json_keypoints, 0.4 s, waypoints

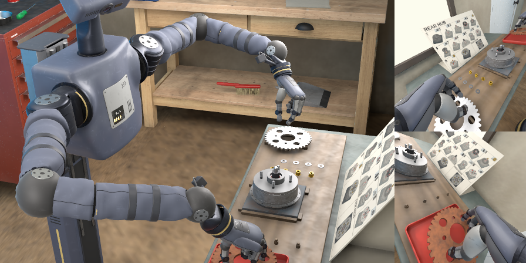R 581 -254 941, -6 8 -99, 83 56 0, 45, tips 16 6 125, 15 88 126, 6 45 63, -10 43 56, -22 42 51. L 481 372 977, -12 -36 -93, -95 32 0, 10, tips 15 -30 124, 15 -64 125, 6 -44 75, -10 -40 66, -21 -39 59. Base. Camera 939 -1207 1826, -38 79 -48, 91 42 -4
{"right": {"points": [588.0, -264.1, 1060.6, 554.0, -272.4, 941.3, 608.0, -235.9, 941.1], "thumb": [15.6, 6.2, 124.7], "index": [14.9, 88.1, 125.6], "middle": [6.4, 44.6, 62.8], "ring": [-10.2, 42.5, 55.8], "little": [-22.0, 41.9, 51.2]}, "left": {"points": [495.1, 414.8, 1088.2, 466.7, 376.8, 977.0, 494.8, 367.3, 977.0], "thumb": [14.8, -29.6, 124.2], "index": [15.3, -64.4, 125.4], "middle": [6.3, -44.0, 74.8], "ring": [-9.9, -40.1, 66.5], "little": [-20.8, -39.1, 59.5]}, "base": [0.0, 0.0, 0.000]}

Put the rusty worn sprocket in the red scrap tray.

{"right": {"points": [586.9, -264.0, 1058.5, 559.4, -268.2, 939.1, 600.9, -240.2, 939.0], "thumb": [18.3, 43.4, 118.5], "index": [18.1, 51.6, 119.6], "middle": [6.4, 44.6, 62.7], "ring": [-10.7, 42.1, 56.2], "little": [-21.6, 41.9, 51.3]}, "left": {"points": [499.1, 436.7, 1066.3, 470.4, 420.1, 950.0, 494.8, 404.0, 950.0], "thumb": [15.5, -29.6, 124.1], "index": [15.1, -64.8, 125.5], "middle": [6.3, -43.4, 74.4], "ring": [-9.9, -40.2, 67.0], "little": [-20.9, -39.4, 59.4]}, "base": [0.0, -0.1, 0.000]}
